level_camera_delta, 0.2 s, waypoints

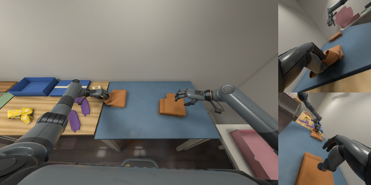R 279 507 347, -34 93 15, -84 -37 39, 54, tips 16 12 123, 27 82 125, 6 82 124, -16 83 121. L -275 637 467, 52 85 9, -84 53 -16, 0, tips 15 -39 122, 24 -54 124, 6 -56 124, -13 -54 121. Base. Head 2 50. Camera 1460, 0 77 64, 100 0 0

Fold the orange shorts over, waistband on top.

R500500500500500500501t500500500i500500500m500500500r500500500 L500500500500500500522t503512502i501486500m500489501r499492500 B500500500
